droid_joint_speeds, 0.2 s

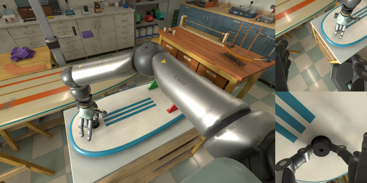R joints 94 4 -112 71 -71 11 20, 579 -10 57, -1 -1 -100, -74 68 0, 28, tips 0 -23 144, 23 89 140, 0 23 146, -23 77 145. L joints 10 105 26 144 -62 18 -147, 432 253 370, 53 -34 -78, -59 -80 -5, 126, tips 0 76 145, 23 -74 147, 0 -74 147, -23 -74 147. Torso joints 763. Base. Head -27 43. Camera 127 -36 654, 65 -33 -69, -45 -89 0

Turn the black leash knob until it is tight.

[0.03, -0.02, -0.01, -0.02, -0.03, 0.04, 2.06, 0.89, 0.000, 0.000, 0.000, 0.000, 0.000, 0.000, 0.000, 0.000, 0.000, 0.000, 0.000, 0.000, 0.01, 0.03, 0.02, -0.02, 0.01, 0.04, 0.01, 0.00, 0.000, 0.000, 0.000, 0.000, 0.000, 0.000, 0.000, 0.000, 0.000, 0.000, 0.000, 0.000, -0.016, 0.000, 0.000, 0.00, 0.00, 0.00]
